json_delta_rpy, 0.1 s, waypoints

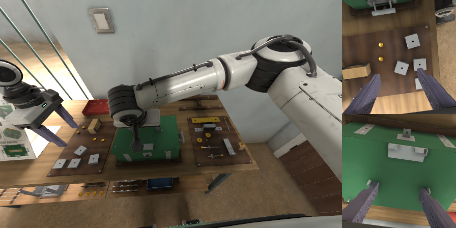R 453 65 934, 44 -1 -90, 4 100 1, 84. L 448 371 941, 0 0 -100, -100 4 0, 76. Base. Head -6 46. Camera 151 -8 1321, 69 -7 -72, -10 -99 0

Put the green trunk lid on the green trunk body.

{"right": {"position": {"x": -3.5, "y": -16.4, "z": 20.7}, "rotation": {"roll": -0.3, "pitch": 0.3, "yaw": -0.1}, "grip": 0.65}, "left": {"position": {"x": -0.1, "y": -0.1, "z": 0.3}, "rotation": {"roll": 0.0, "pitch": -0.4, "yaw": -0.4}}, "base": {"forward": 0.1, "left": 0.0, "turn_left": 0.0}, "head": {"pan": 0.2, "tilt": 0.0}}
